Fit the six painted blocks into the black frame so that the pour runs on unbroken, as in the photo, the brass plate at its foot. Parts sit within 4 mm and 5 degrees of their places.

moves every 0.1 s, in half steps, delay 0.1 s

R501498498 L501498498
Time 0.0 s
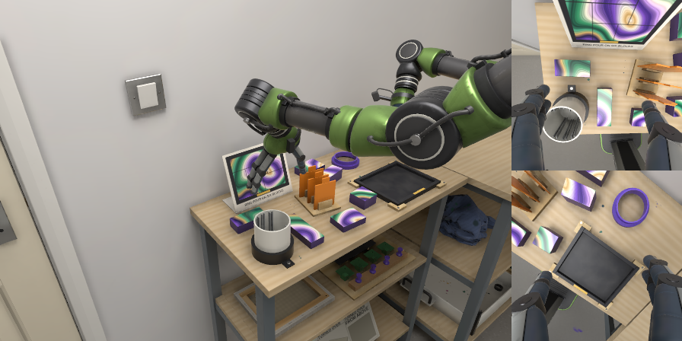C530 R593621505484599501525503597126t500425646i512574647m488574647e659561452 L508620452493599515587499549126t500575645i512426647m488426647e562556377

R503496495509494505500
R506490490525484513500
R513488482540470520500 L504498498
R516488477553458521500
R517490473559446518500
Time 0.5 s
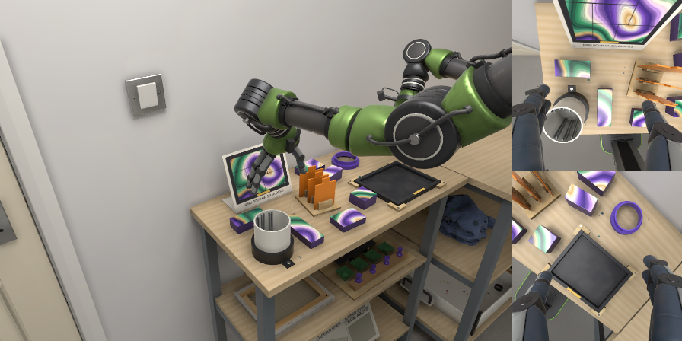C530 R593620503475596514514490598126t500425646i512574647m488574647e662566446 L508620452493599515587499549126t500575645i512426647m488426647e561556377

R519492469564438511500
R519492469563432501500
R522492469560428490500
R522490469556424478500
R523490467551422470500
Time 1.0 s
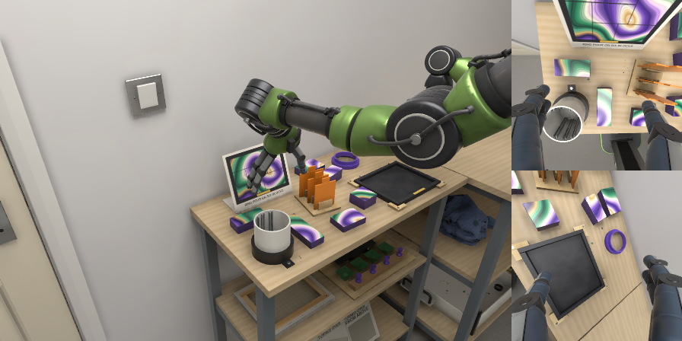C530 R597618498458582538469448579126t500425646i512574647m488574647e673576429 L508620452493599515587499549126t500575645i512426647m488426647e561556377

R523490467546420463500
R523490467543420461500
R524490465540422459500
R524488465540422459500
R524490465540420459500
